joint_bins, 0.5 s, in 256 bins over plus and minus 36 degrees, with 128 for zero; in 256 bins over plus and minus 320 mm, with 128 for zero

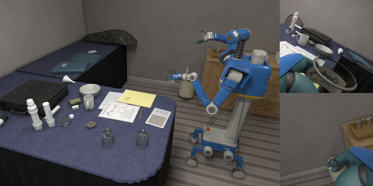R joints -52 99 78 131 -118 104 -20, 425 -489 1208, 79 -18 -59, -34 -92 -18, 96, tips 15 -12 123, 21 106 124, 4 106 125. L joints 15 13 -4 131 8 -71 87, 595 141 1044, 62 -69 -37, -74 -67 0, 62, tips 15 -9 124, 21 -84 125, 4 -87 125. Torso joints 580. Base. Camera 400 1776 1821, 25 -82 -51, -95 -30 2

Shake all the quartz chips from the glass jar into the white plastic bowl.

128 128 128 128 128 128 128 255 128 128 128 128 128 128 128 128 128 128 128 128 128 128 128 128 126 128 128 128 128 128 128 128 128 128 128 145 109 141
